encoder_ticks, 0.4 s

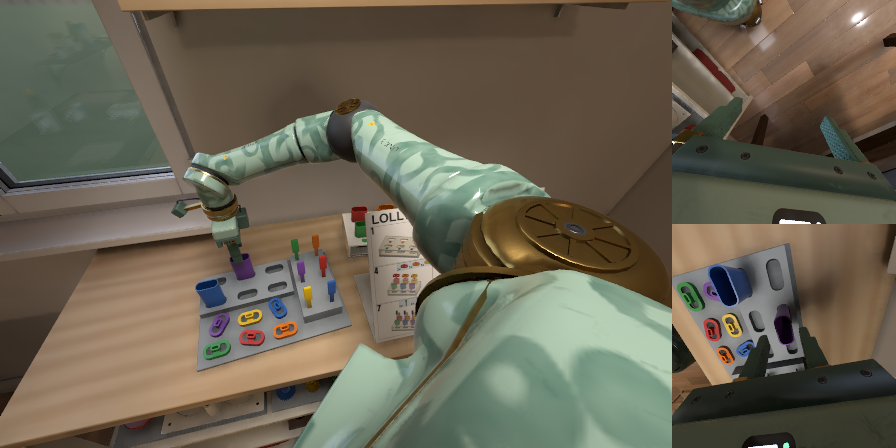R joints 94 39 -110 75 -109 82 -41, 550 -280 926, 0 1 -100, 80 -60 -1, 42. L joints 10 71 -37 106 83 -78 51, 323 430 799, 0 0 -100, 0 100 0, 110. Torso joints 372. Base. Head -54 43. Camera 103 -67 1414, 43 -60 -68, -81 -58 0
3115,2489,796,2904,810,2980,1581,42,2157,2859,1626,3249,2991,1161,2627,110,372,0,0,2048,1431,2534

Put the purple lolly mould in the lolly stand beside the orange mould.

3111,2489,797,2902,809,2974,1582,42,2156,2859,1626,3249,2991,1162,2626,110,372,0,0,2048,1432,2534
